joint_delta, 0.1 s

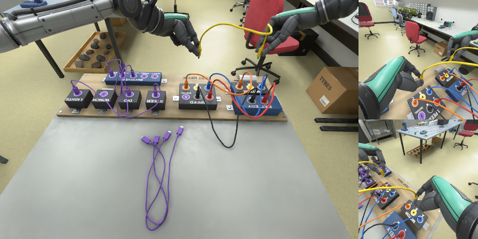R joints 88 48 -58 62 108 -77 0, 632 -250 157, -27 52 -81, 92 38 -7, 0, tips 13 36 125, 16 58 126, 7 45 64, -10 43 56, -22 42 52. L joints 103 32 -89 82 101 -37 41, 624 -51 162, -15 -63 -76, -95 30 -6, 0, tips 16 -37 125, 17 -57 127, 7 -45 63, -10 -43 56, -22 -42 51. Torso joints 196. Base. Head 0 40. Camera 164 -1 397, 64 0 -77, 0 -100 0

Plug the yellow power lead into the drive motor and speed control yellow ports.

R463514487518511541484499t502509498i501490497m500499500r500500499l501500500 L467504486511471539507500t501490497i501511497m500499500r500500500l500500500 T501 B500500500 E501500
